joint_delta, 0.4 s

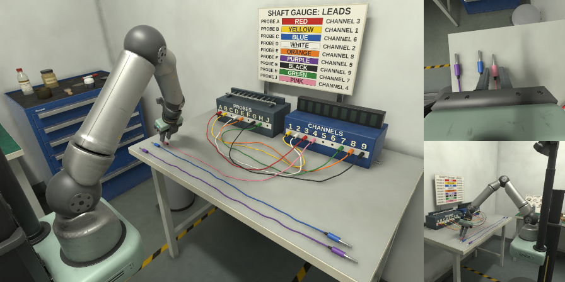R joints 6 37 37 109 12 28 -77, 498 296 35, 1 50 -87, 100 -2 0, 22. Torso joints 410. Base. Camera -68 -597 557, 60 64 -47, 70 -71 -7

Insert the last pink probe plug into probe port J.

R496522495504494477494500
